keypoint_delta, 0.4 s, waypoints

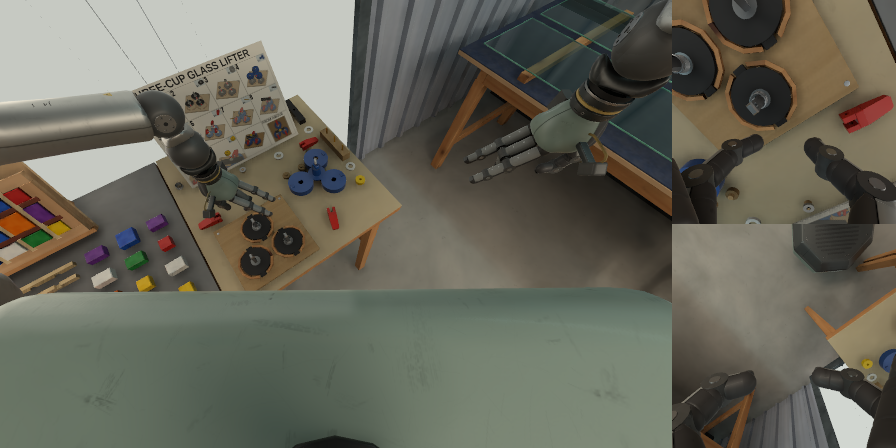R 356 398 298, 0 100 0, -100 0 -1, 45, tips 0 -32 129, 23 101 131, 0 31 130, -23 101 131. L -281 625 348, 5 100 0, -100 5 8, 37, tips 0 28 145, 23 -102 129, 0 -27 146, -23 -102 129. Base. Camera 728, 0 91 42, 100 0 0

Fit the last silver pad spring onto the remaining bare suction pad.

R500500500495499500504499500t500500500i500503497m500500500r500503497 L371500567497501508502500486t500500500i500500500m500500500r500500500 B500500500
